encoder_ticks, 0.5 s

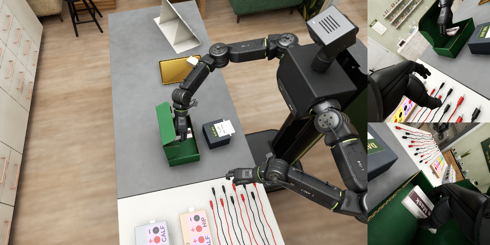R joints 80 18 -86 63 102 -52 -57, 630 3 108, 25 -1 -97, 2 100 0, 50, tips 13 8 105, 20 71 105, 5 71 105, -9 36 47, -18 35 43. L joints 38 89 -40 132 68 -50 29, 441 293 171, 8 -3 -100, -94 34 -9, 60, tips 12 -3 104, 20 -76 105, 5 -75 105, -8 -34 56, -18 -33 50. Torso joints 693. Base. Camera 679 547 1156, -6 -50 -86, -98 20 -4
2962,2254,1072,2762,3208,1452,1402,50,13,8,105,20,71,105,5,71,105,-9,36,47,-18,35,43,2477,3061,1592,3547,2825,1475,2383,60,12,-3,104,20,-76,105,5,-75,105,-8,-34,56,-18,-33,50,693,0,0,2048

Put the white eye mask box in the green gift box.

2914,2239,1074,2726,3201,1476,1356,35,14,23,103,20,63,105,5,64,104,-9,35,47,-18,34,44,2477,3060,1591,3547,2825,1474,2383,60,12,-3,104,20,-76,105,5,-75,105,-8,-34,56,-18,-33,49,693,0,0,2048
